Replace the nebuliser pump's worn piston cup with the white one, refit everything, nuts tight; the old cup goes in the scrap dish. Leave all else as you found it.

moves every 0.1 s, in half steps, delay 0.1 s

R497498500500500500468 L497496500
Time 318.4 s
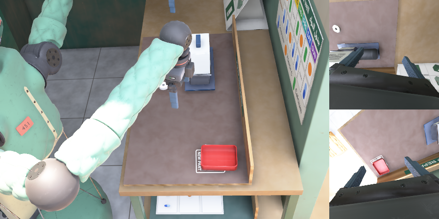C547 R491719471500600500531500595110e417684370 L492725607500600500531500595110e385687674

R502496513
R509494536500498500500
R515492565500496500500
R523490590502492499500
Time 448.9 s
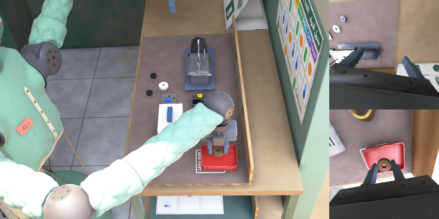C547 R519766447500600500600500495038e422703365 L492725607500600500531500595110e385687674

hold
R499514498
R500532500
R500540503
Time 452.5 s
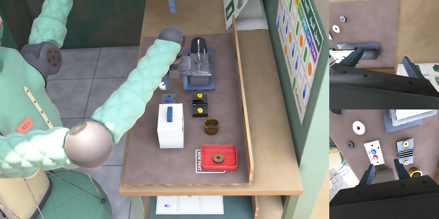C547 R485756516500600500600500495055e433687400 L492725607500600500531500595110e385687674

R451536592e525510583
R453540588
R459540576
R470536554
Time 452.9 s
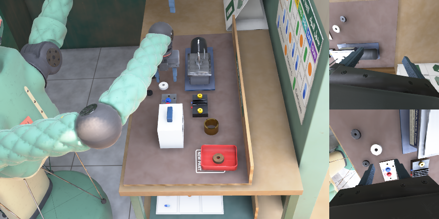C547 R476764536500600500600500495055e437688415 L492725607500600500531500595110e385687674

R481526531
R489520513
R495516504
hold
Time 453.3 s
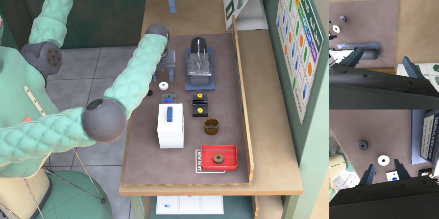C547 R473770542500600500600500495055e439691422 L492725607500600500531500595110e385686674

R497500500
hold
hold
hold
hold
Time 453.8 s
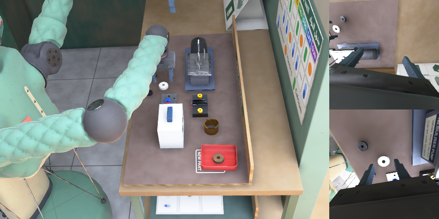C547 R473771542500600500600500495055e439691422 L492725607500600500531500595110e385686674

hold
hold
R498496497
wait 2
R497498500
R497500500
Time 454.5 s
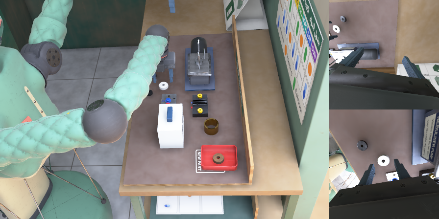C547 R473771542500600500600500495055e439691422 L492725607500600500531500595110e385686674

R496516498
R495530496
R496534498
R498526497
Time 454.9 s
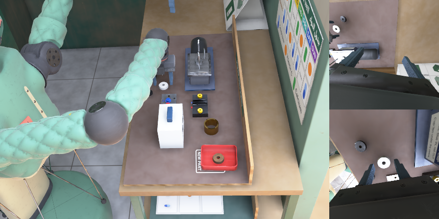C547 R473775542500600500600500495055e440693422 L492725607500600500531500595110e385686674

hold
R497500500
R497496500
R497496500500500500495
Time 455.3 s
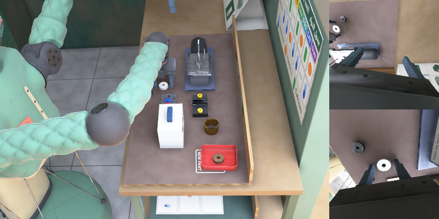C547 R472778542500600500600500495055e441695422 L492725607500600500531500595110e385686674

hold
R499498498500500500495
R499498498500500500495
hold
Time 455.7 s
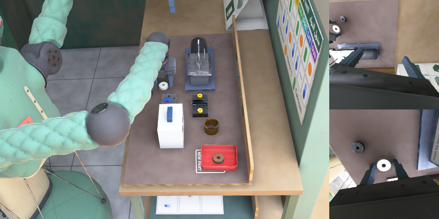C547 R473778541500600500600500495050e441695422 L492725607500600500531500595110e385686674

R497496500500500500495
hold
R497496500502500499495
hold
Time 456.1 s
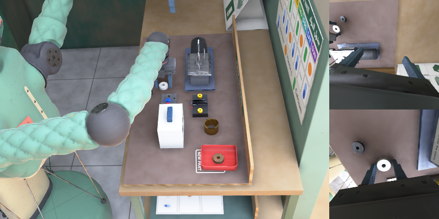C547 R473778542500600500600500495045e441695422 L492725607500600500531500595110e385686674

R498496497500500500495
R498498497500500500495
R497498500
R497498500500500500495
